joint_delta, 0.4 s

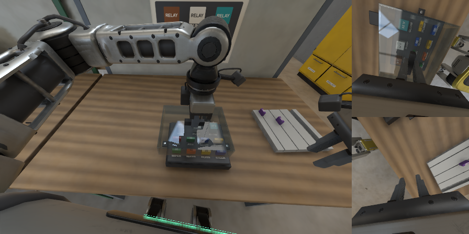R joints 82 87 -69 137 -81 99 -31, 281 -310 144, 0 0 -100, 99 -15 0, 29. L joints 93 15 -84 108 95 -95 10, 342 -9 142, 0 0 -100, -99 -11 0, 13. Torso joints 399. Base. Head 9 50. Camera 116 12 418, 64 10 -76, 16 -99 0

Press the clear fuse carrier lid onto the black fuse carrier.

R500501501500501500499500 L486462462488469535522487 B500500500 E500500
